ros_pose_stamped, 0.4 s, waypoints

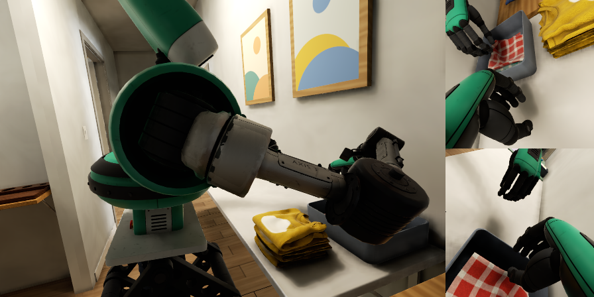R 540 16 125, 1 18 -98, -3 98 18, 25, tips 15 27 124, 21 67 126, 4 67 125, -12 68 122, -28 70 109. L 446 205 107, 1 0 -100, -36 93 0, 30, tips 15 -24 124, 21 -69 125, 4 -69 126, -13 -70 121, -27 -72 109. Base. Camera 12 -543 408, 26 95 -16, 96 -27 -9
right_pose: {position: {x: 0.5400, y: 0.0161, z: 0.1255}, orientation: {x: -0.013, y: 0.996, z: 0.093, w: 0.004}}
right_gripper: {position: 0.0252}
right_thumb: {thumb_x: 0.0146, thumb_y: 0.0266, thumb_z: 0.1240}
right_index: {index_x: 0.0209, index_y: 0.0669, index_z: 0.1257}
right_middle: {middle_x: 0.0039, middle_y: 0.0669, middle_z: 0.1251}
right_ring: {ring_x: -0.0125, ring_y: 0.0675, ring_z: 0.1218}
right_little: {little_x: -0.0276, little_y: 0.0697, little_z: 0.1091}
left_pose: {position: {x: 0.4461, y: 0.2048, z: 0.1069}, orientation: {x: -0.181, y: 0.983, z: 0.000, w: 0.003}}
left_gripper: {position: 0.0300}
left_thumb: {thumb_x: 0.0149, thumb_y: -0.0241, thumb_z: 0.1240}
left_index: {index_x: 0.0209, index_y: -0.0691, index_z: 0.1250}
left_middle: {middle_x: 0.0036, middle_y: -0.0691, middle_z: 0.1256}
left_ring: {ring_x: -0.0129, ring_y: -0.0697, ring_z: 0.1215}
left_little: {little_x: -0.0273, little_y: -0.0716, little_z: 0.1095}
base: {forward: 0.0000, left: 0.0000, turn_left: 0.000}

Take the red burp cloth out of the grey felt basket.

right_pose: {position: {x: 0.5408, y: 0.0269, z: 0.0606}, orientation: {x: -0.012, y: 0.995, z: 0.095, w: 0.004}}
right_thumb: {thumb_x: 0.0150, thumb_y: 0.0270, thumb_z: 0.1240}
right_index: {index_x: 0.0209, index_y: 0.0670, index_z: 0.1248}
right_middle: {middle_x: 0.0039, middle_y: 0.0663, middle_z: 0.1252}
right_little: {little_x: -0.0276, little_y: 0.0692, little_z: 0.1091}
left_pose: {position: {x: 0.4457, y: 0.2048, z: 0.1067}, orientation: {x: -0.181, y: 0.983, z: 0.000, w: 0.003}}
left_gripper: {position: 0.0299}
left_thumb: {thumb_x: 0.0144, thumb_y: -0.0235, thumb_z: 0.1240}
left_index: {index_x: 0.0209, index_y: -0.0692, index_z: 0.1250}
left_middle: {middle_x: 0.0036, middle_y: -0.0690, middle_z: 0.1256}
left_ring: {ring_x: -0.0129, ring_y: -0.0697, ring_z: 0.1214}
left_little: {little_x: -0.0280, little_y: -0.0711, little_z: 0.1095}
base: {forward: 0.0000, left: -0.0002, turn_left: 0.000}
